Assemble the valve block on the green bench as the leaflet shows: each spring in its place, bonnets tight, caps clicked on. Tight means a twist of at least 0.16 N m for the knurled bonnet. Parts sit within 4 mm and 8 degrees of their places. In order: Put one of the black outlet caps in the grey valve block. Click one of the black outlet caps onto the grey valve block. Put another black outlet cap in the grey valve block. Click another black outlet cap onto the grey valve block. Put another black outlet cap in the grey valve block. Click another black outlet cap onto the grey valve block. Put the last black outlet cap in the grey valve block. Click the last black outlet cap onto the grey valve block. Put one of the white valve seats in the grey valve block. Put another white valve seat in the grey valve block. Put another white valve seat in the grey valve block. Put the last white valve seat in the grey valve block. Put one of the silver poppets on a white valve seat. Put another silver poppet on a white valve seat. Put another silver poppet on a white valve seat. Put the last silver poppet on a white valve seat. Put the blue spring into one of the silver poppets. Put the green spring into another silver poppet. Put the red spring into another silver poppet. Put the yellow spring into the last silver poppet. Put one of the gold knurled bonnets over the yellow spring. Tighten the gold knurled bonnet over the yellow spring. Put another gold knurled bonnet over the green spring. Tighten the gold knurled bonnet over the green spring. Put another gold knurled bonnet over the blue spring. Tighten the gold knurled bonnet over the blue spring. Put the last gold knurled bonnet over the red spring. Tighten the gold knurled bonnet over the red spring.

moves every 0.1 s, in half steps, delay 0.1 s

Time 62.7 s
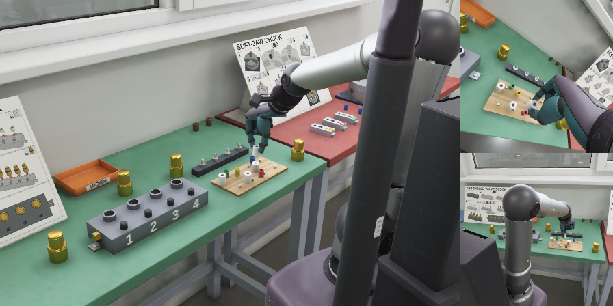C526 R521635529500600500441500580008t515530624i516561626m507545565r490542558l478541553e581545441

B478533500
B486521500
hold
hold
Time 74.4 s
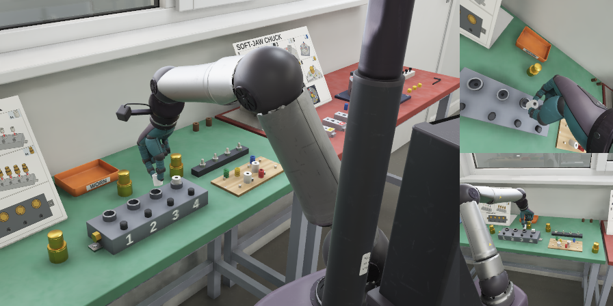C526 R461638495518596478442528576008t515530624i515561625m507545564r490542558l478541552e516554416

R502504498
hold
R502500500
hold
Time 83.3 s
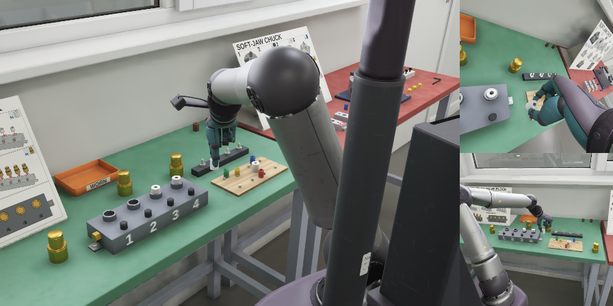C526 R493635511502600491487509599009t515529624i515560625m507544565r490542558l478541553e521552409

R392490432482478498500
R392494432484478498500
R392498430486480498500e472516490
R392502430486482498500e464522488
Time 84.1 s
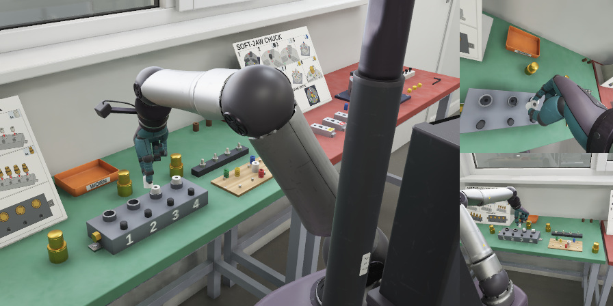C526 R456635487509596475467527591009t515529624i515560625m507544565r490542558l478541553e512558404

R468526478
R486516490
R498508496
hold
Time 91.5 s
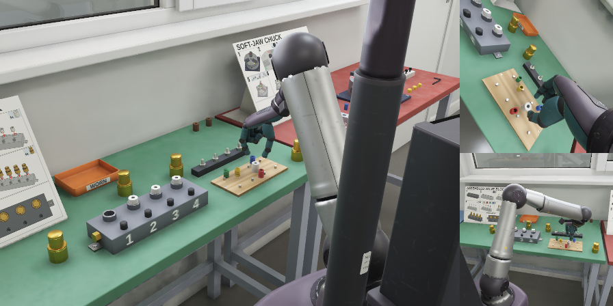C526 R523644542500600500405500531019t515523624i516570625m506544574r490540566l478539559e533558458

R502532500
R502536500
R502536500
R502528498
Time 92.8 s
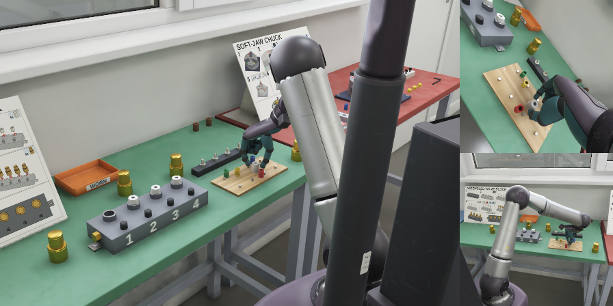C526 R523653542500600500405500531013t515528624i516567625m506544574r490540566l478539559e533560461

Rt500503500i500497500
Rt500503500i500497500
Rt500503500
Rt499500500i499500500
Rt500504499i500496499m500500499r500500499l501500499
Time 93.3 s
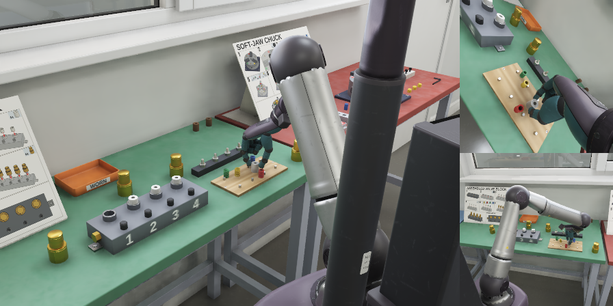C526 R523653542500600500405500531008t515531624i516565625m506544574r490540566l478539559e533560461

Rt500506498i500494498m500500497r500500497l501500497
R502494498t501507498i501493498
R500486498i501494499m500500497r500500497l501500497
R498464496m500500497r500500497
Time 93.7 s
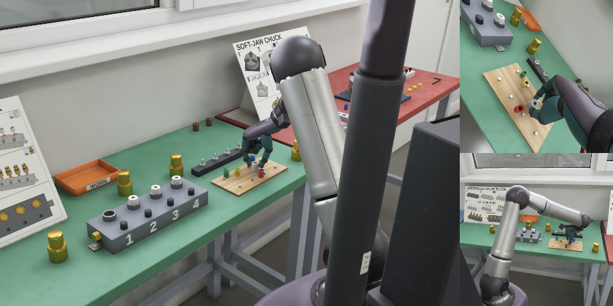C526 R523653542500600500405500531007t515532624i515564625m506544572r490540564l479539557e533560461

R488444488m500500497r500500497l500500498
R464434468500500498500m500500497r500500497l500501498
R438436446e490466426
R414446428498500494500m500500497r500501498l500501499
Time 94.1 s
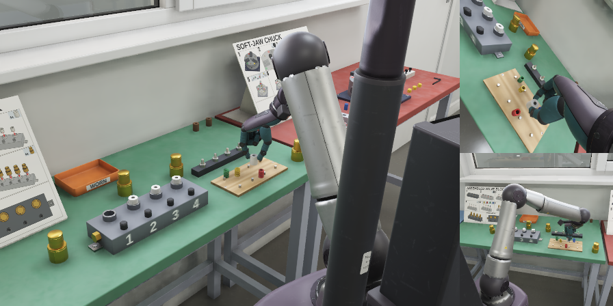C526 R521645540500600500405500531007t515532624i516564625m506544568r490540560l479539554e534557456

R402456418498500492500
R396466414496500490500
R396474412496500490500m500501499r499501499l500501499
R396480412496500490500
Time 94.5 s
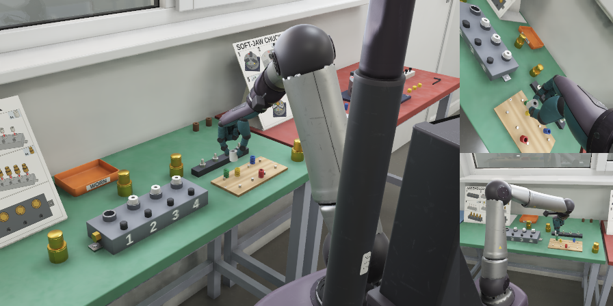C526 R505637527505600499405505531007t515532624i516564625m506544565r491541558l479540553e532551441

R394484412496500490500e496488436
R394486410496500488500
R392490410496500488500
R394492412496500488500
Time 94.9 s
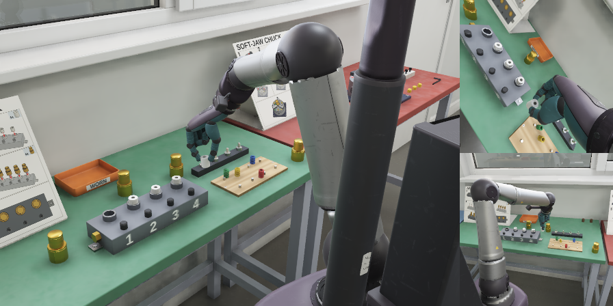C526 R487634512511599496406512531007t515532624i516564625m506545565r490541558l478541552e532548430

R394494412496500488500
R394496412496500488500
R394498410496500490500e462510466
R394500410496500490500
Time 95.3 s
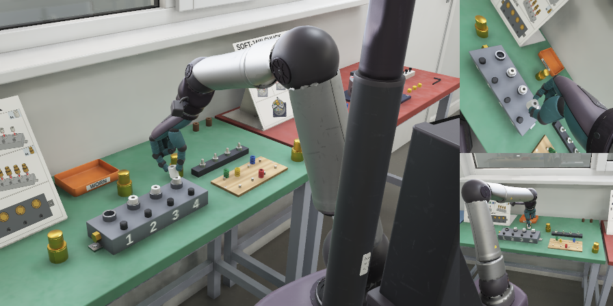C526 R469633497519598494407520530007t515532624i516564625m506545565r490541558l478541552e530549424

R394504410498500492500
R396508412498500492500
R400514414498500494500
R416522428
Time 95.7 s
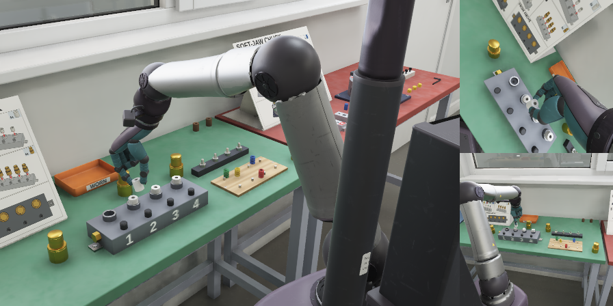C526 R450634481524597492408526530007t515532624i516564625m506545565r490541558l478541552e522551418

R438528446e458524480
R466524468
R486516486
R498508494
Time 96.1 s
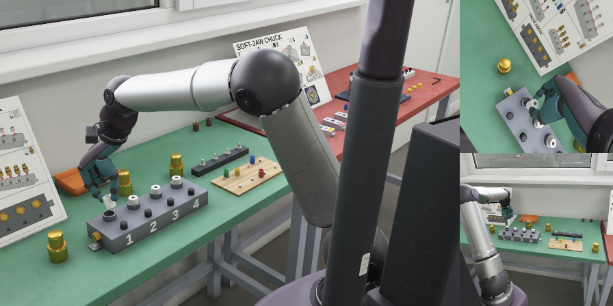C526 R438638471526596492409528530007t515532624i516564625m506545565r490541558l478541552e515555415

R502504500
hold
hold
hold
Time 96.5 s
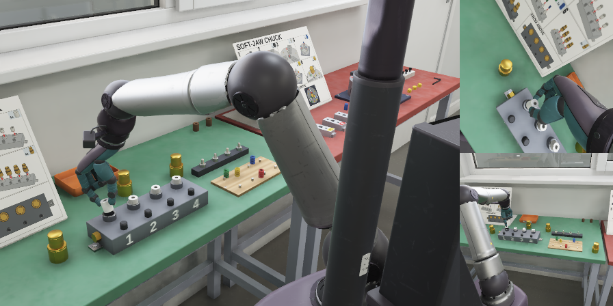C526 R437640470526596491409527530007t515532624i516564625m506545565r490541558l478541552e514555415

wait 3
R504498500
hold
hold
R506500498500500498500
R506502498
R506506498
R504506500
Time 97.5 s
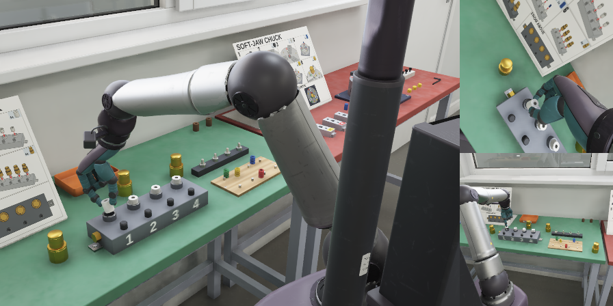C526 R438640470527596491409528530007t515532624i516564625m506545565r490541558l478541552e514555415

R502506500
R498504500
R498502500
R498502500500500502500
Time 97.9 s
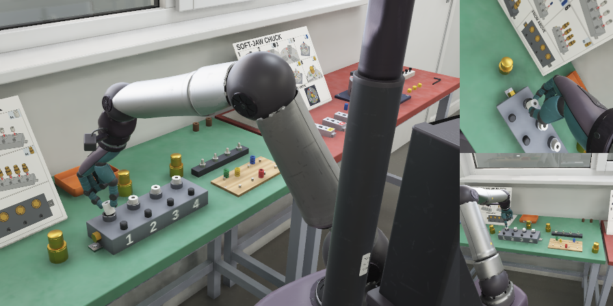C526 R438641470527596491409528530007t515532624i516564625m506545565r490541558l478541552e514556415

R504502500502500510500
R510502498506500520500
R514500496508500528500
R514500496510500530500
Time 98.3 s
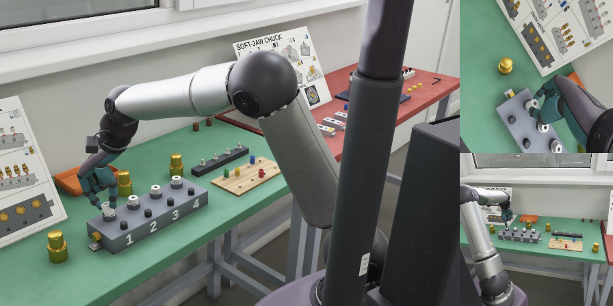C526 R438642471522597492408524530007t515532624i516564625m506545565r490541558l478541552e515555415

R514504496510500530500
R514506496510500528500
R512508496508500520500
R508510498
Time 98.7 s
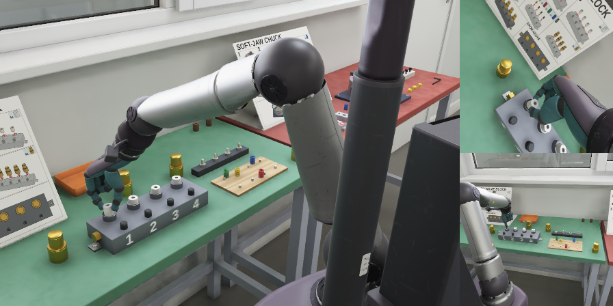C526 R439643470505600498405505531007t515532624i516564625m506545565r490541558l478541552e524550415

Rt501505499r500501499
R502504500
hold
hold
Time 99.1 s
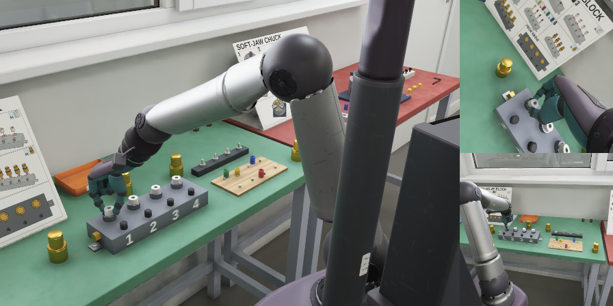C526 R439644470501600500405501531007t515532624i516564625m506545565r490542557l478541552e526549416

hold
Rt500502499i500497499
Rt500501500i500500501
Rt500498500i500502500
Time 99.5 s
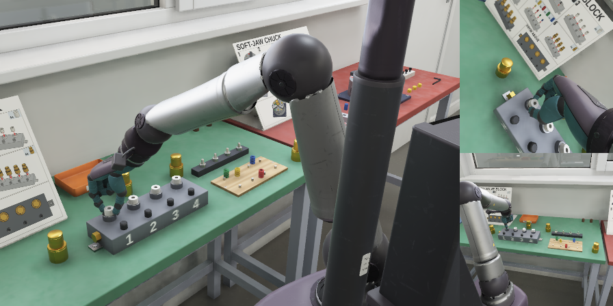C526 R439644470501600500405501531008t515532624i516564625m506545565r490542557l478541552e526549416

Rt500496500i500504500
hold
Rt500497500i500501500m500500502r500499502l500499501
Rt500497500m500499505r500499504
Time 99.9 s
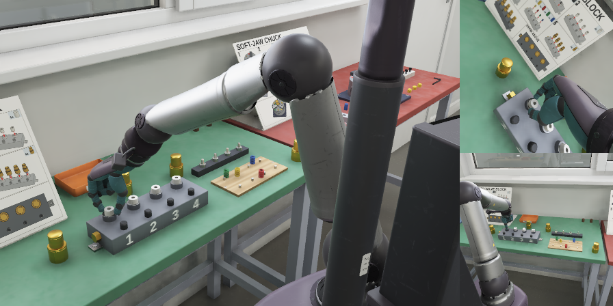C526 R439644470501600500405501531013t515528624i515568626m506545565r490542557l478541552e526549416

Ri499500500m500499504l501497503
R504490502m500500502l501499505
R506474504m500500502r500500502
R516462522500502500500m500500502r500500502
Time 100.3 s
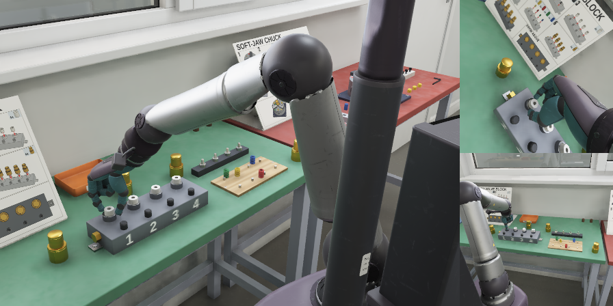C526 R439644470501600500405501531015t515526624i515568626m506544569r490541561l479539556e526549416

R534460548500506500500m500500502r500500502l500500502
R554468578500512500500m500500502r500500502
R568476600500518500500m500500502r500500502
R576482612500524500500m500500502e502498520
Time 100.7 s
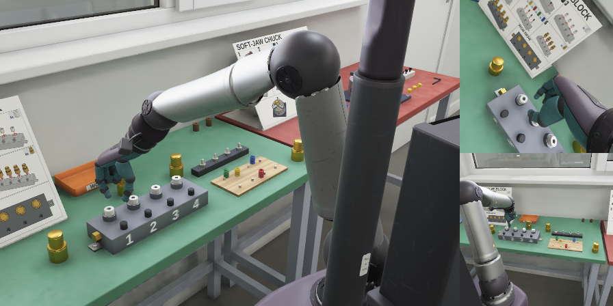C526 R444638477501600500406501533016t515526624i515569626m507544571r490541564l479539559e529548417

R578488616500530500500m500500502r500499501e492502520
R578494616500532500500m500500502r500499501e486506522
R578496616500534500500e484508526
R580500616500534500500r500500501e480510530
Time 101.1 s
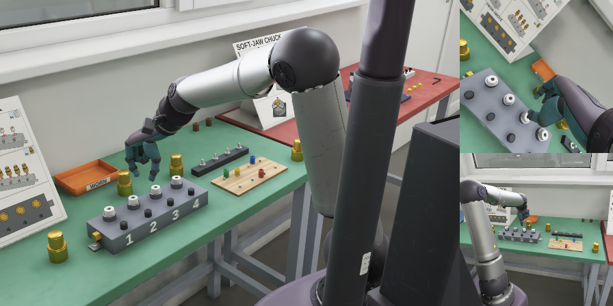C526 R456636496501600499412501548015t515526624i515569626m507543573r490540565l479539559e529548421

R580502616502536500500e474514534
R580506616502534500500e472516540
R578508616502534500500e470520548
R578512614500530500500e470524556
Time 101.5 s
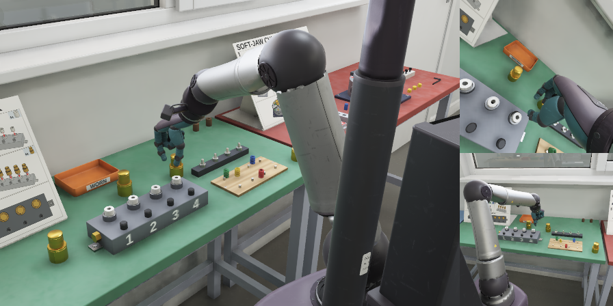C526 R469637516501600499424501565015t515526624i515569626m507543574r490540566l479539559e525551427

R578518612500526502500e472528564
R570528600502520500500
R556538580502514500500
R536538552
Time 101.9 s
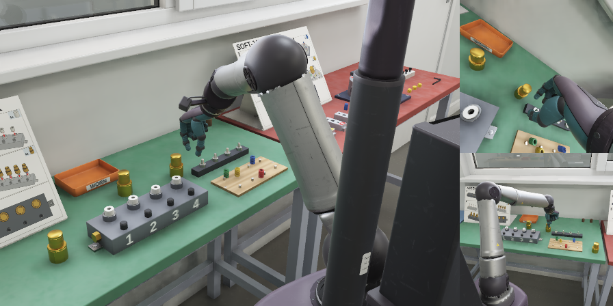C526 R482640536500600499436501576015t515526624i515569626m507543574r490540566l479539559e520555437

R520528526
hold
R504506500
hold
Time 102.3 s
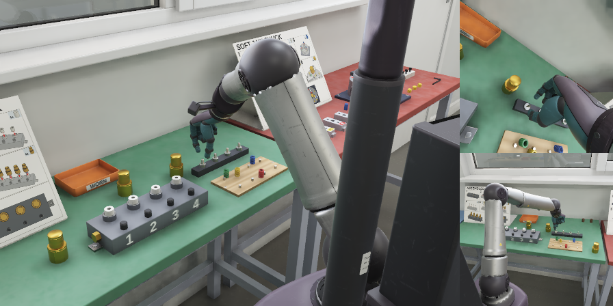C526 R486645543500600500438501578015t515526624i515569626m507543574r490540566l479539559e519558443

hold
hold
R502508500
R502518500
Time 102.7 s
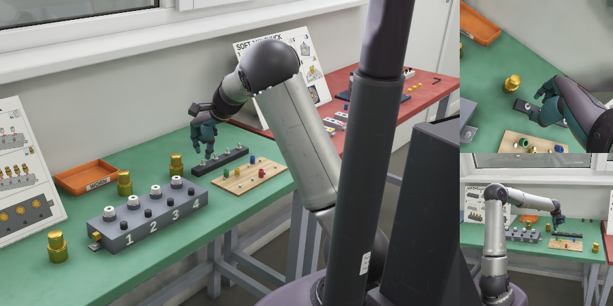C526 R487646543500600500438500578015t515526624i515569626m507543574r490540566l479539559e519558444

R502530500
R502536500
R502534500
R502528500
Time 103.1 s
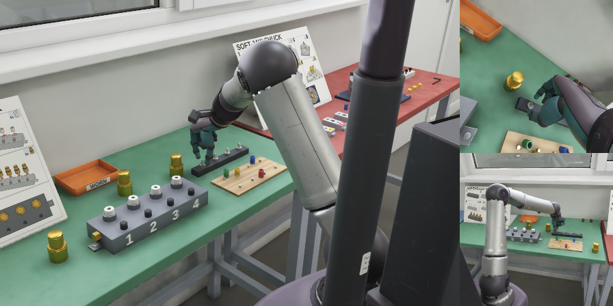C526 R487651543501600500438500578015t515526624i515569626m507543574r490540566l479539559e518559445

R500516498
R502508498
hold
hold
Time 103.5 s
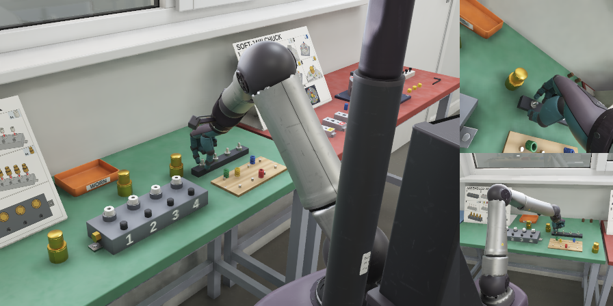C526 R486654543501600500438500578015t515526624i515569626m507543574r490540566l479539559e518559447

hold
Rt500504501i501494500
hold
Rt500505500i501493500
Rt500506500i500499500
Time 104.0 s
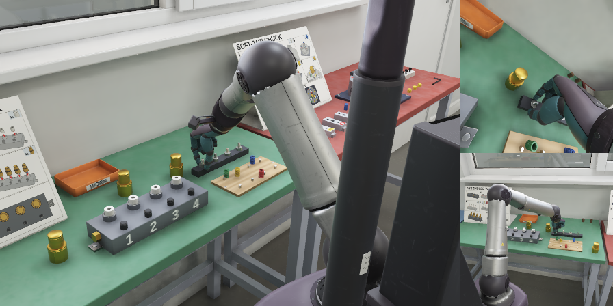C526 R486654543500600500438500578011t515528625i515564626m507543574r490540566l479539559e518559447

Rt500504499i500496499
Rt501508498i501491497m500500498r500500498l500500499
R502498500t500508498i501490498m500500497r500500497l501500497
R502494500i501492498m500500497r500500497
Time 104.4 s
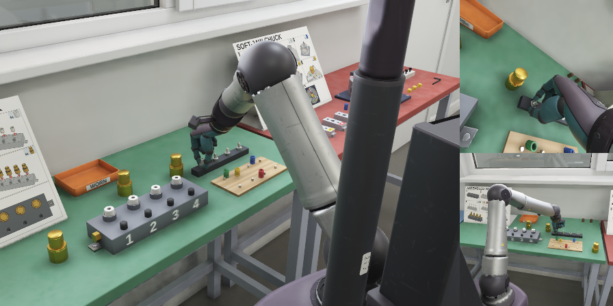C526 R486654543500600500438500578005t515533624i515561625m507544573r490540565l478539559e518559447

R502488500m500500497r500500497l501501497
R502476500m500500497r500500497
R502464498t501507498m500500497r500500497l500500498
R500452494m500500497r500500497l500500498
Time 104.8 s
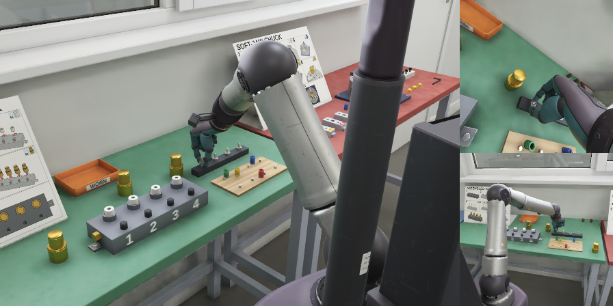C526 R486651543500600500438500578005t515533625i515561625m507544569r490540561l479540555e518559446

R492442486
R474438460498500500500m500500497r500501498l500501499e496484450
R456442434496500498500
R438454408492500494500
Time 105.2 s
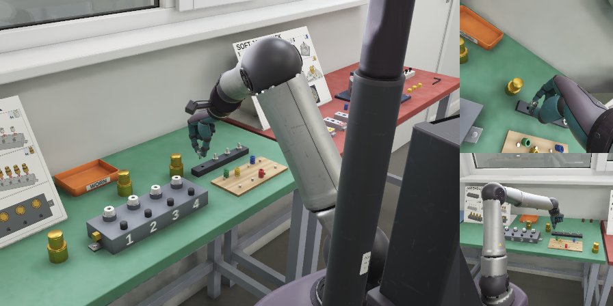C526 R484642539500600499438501578005t515533624i515561625m507544566r490541558l479540553e519557441

R430464396490500492500m500501499r500501499l500501499
R426472392488500492500
R426478390488500490500
R426484390488500490500e482502432
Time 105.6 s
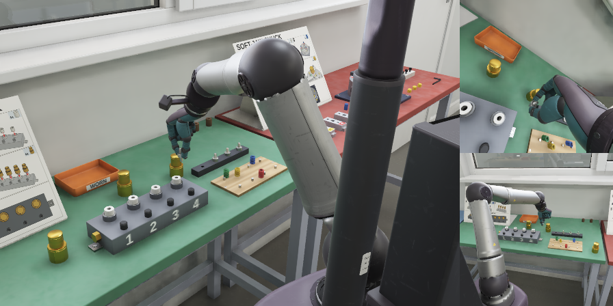C526 R472636521504600494438508578005t515533624i515561625m507545564r490542558l478542552e518554428

R426486390488500490500e480506436
R424490390486500490500e478510440
R424492390486500490500
R424496388488500490500
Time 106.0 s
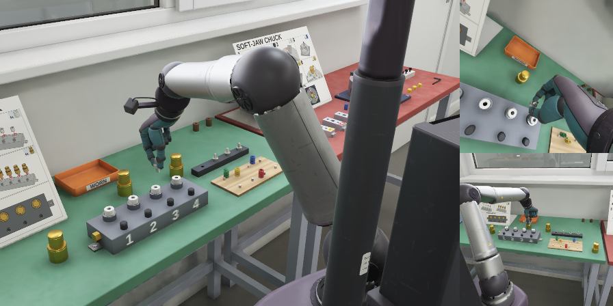C526 R459634502510599487439517577005t515533624i515561625m507545564r490542557l478542552e515554417

R426496388488500492500
R426498388490500492500
R428502392490500494500e478520454
R438510406
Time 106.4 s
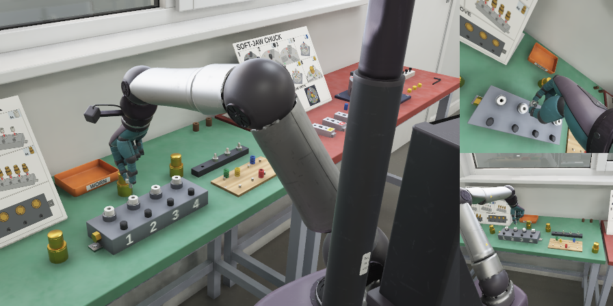C526 R446634483516597481440525576005t515533624i515561625m507545564r490542557l478542552e513556408

R454514428496500498500
R474514458
R490512480
hold
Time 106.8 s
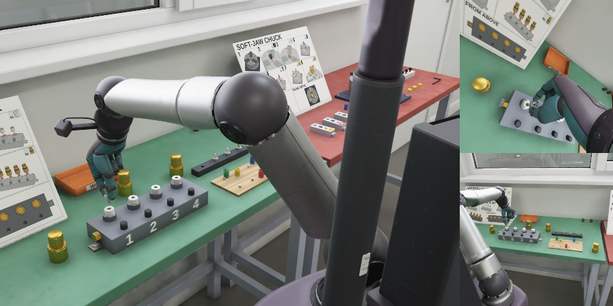C526 R438636471517596478441528576005t515533624i515561625m507545564r490542557l478542552e510559402

R502504498
hold
hold
hold
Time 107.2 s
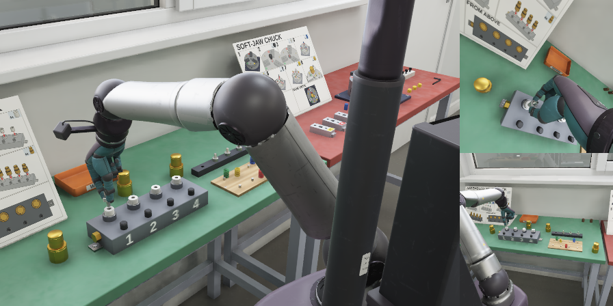C526 R438637471517596478441528576005t515533624i515561625m507545564r490542557l478542552e509560402

R504502500500500502500
R506504500500500504500
R506506498
R504506498
R500504500
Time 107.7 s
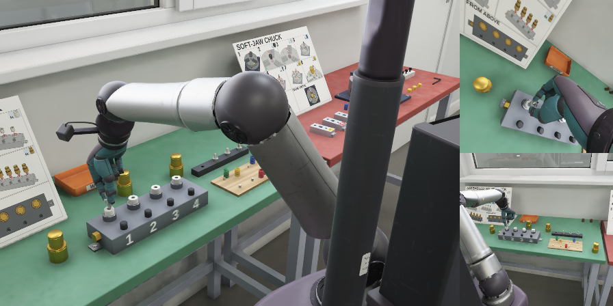C526 R439638471516596478440527576005t515533624i515561625m507545564r490542557l478542552e510559402

R500502502
R500502504
R502502502502500502500
R504500498510500508500
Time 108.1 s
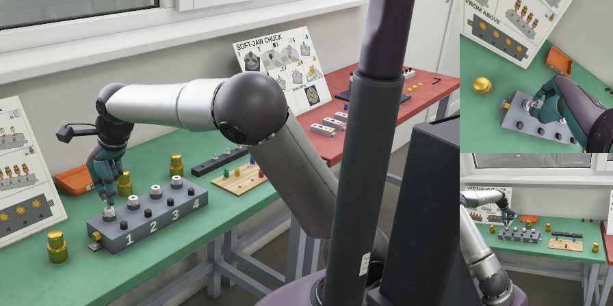C526 R438639471516596478440527576005t515533624i515561625m507545564r490542557l478542552e509559402

R508498492520500516500
R510498488526500520500
R510500488528500520500
R510504490524500518500
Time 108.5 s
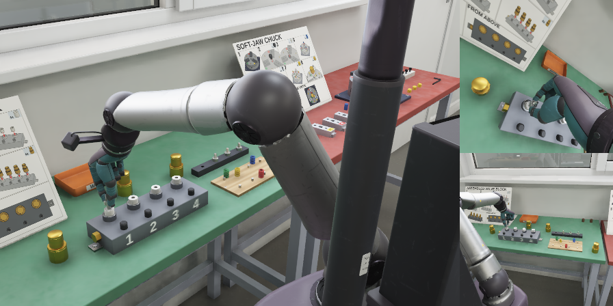C526 R439639471507599489438513578005t515533624i515561625m507545564r490542557l478542552e514558399

R508508492520500516500
R506510496514500512500
R504510498
R504508500
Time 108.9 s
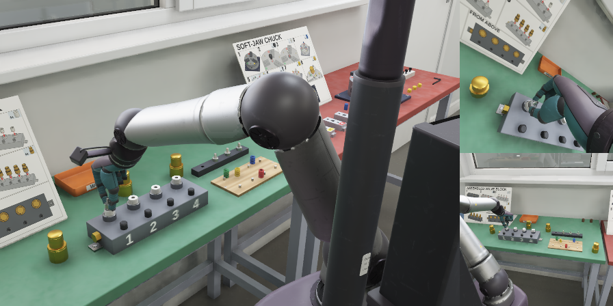C526 R439641470498600500438499578005t515533624i515561625m507545564r490542557l478542552e518556393

hold
hold
hold
Rt502505499i501495499
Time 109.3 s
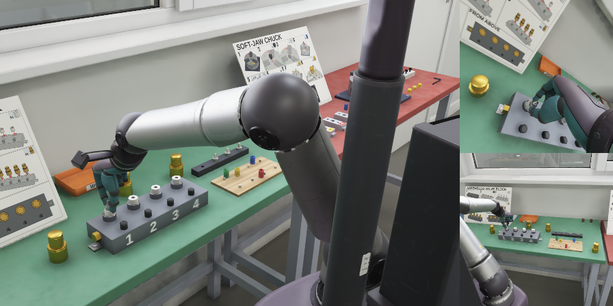C526 R439642470498600501438498578005t515533624i515561625m507545564r490542557l478542552e518557393

Rt500502500i500498500
Rt500499500i500501500
Rt499497500i499503500
Rt500495500i500505500
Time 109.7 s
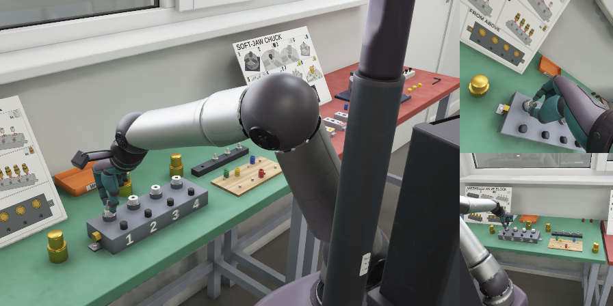C526 R439642470498600501438498578007t515532625i515562626m507545564r490542557l478542552e518557393

Rt500493500i500506500m500500502r500500503l500499502
Rt500496500m500497505r500499504l501497503
Rm499499504l500499503
Rl500500502
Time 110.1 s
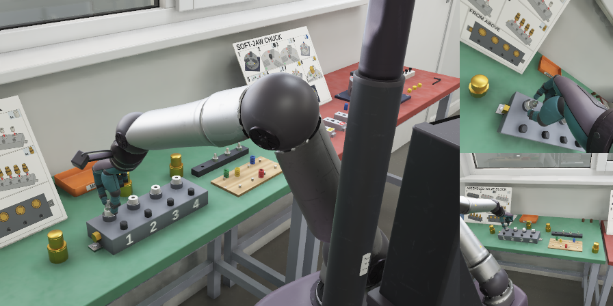C526 R439642470498600501438498578015t515526625i515568626m507543568r490541561l479539554e518557393

Rm500500502r500500502l500500502
R502494500m500500502
R502480500m500500502r500500502l500500502
R504464502m500500502r500500502
R512460514m500500502l500500502
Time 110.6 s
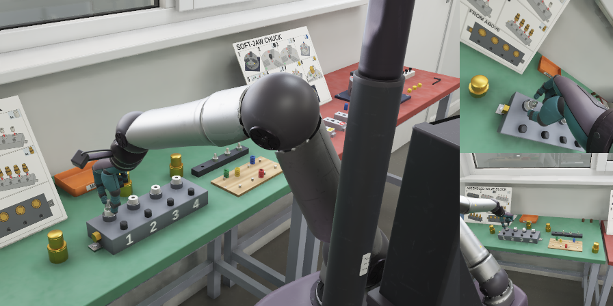C526 R439641470498600501438498578016t515525625i515569626m506543570r490541563l478540557e519556393

R526464532m500500502r500500502e514488516
R546474562m500500502e514484534
R562484584m500500502
R574492600m500501502l501500501
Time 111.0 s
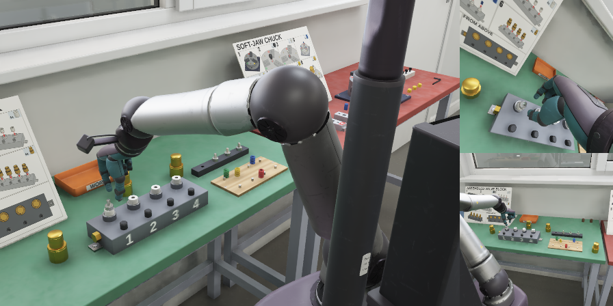C526 R443635475498600501438498578016t515525625i515569626m506543573r490541565l478539559e522554395

R578496606
R580496608500498498500
R580498608
R580498608
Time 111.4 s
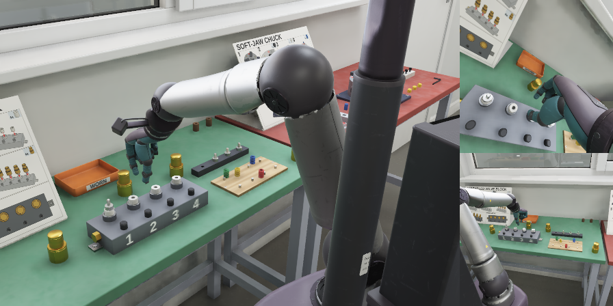C526 R455634492498600500438499578016t515525625i515569626m506544574r490541566l479539560e525550407

R580500608e502498568
R580502608e496504568
R580504608500500500500e492508570
R580504608500498500500e492510574
